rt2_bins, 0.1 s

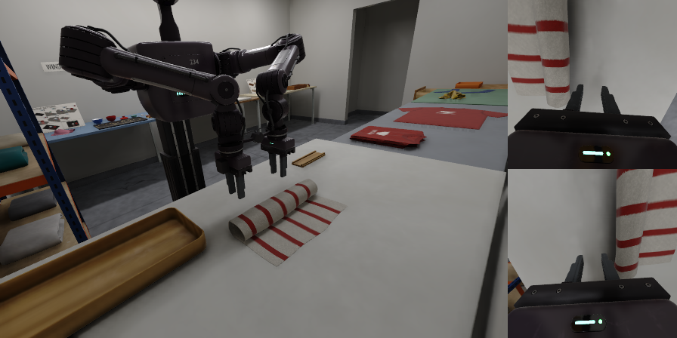R 490 -88 942, 0 0 -100, 100 0 0, 34. L 490 92 943, 0 0 -100, -100 0 0, 34. Base. Camera 987 -417 1273, -71 58 -40, 66 75 -8

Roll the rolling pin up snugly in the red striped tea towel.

0 140 128 128 128 128 128 203 139 128 128 128 128 128 203 128 128 128
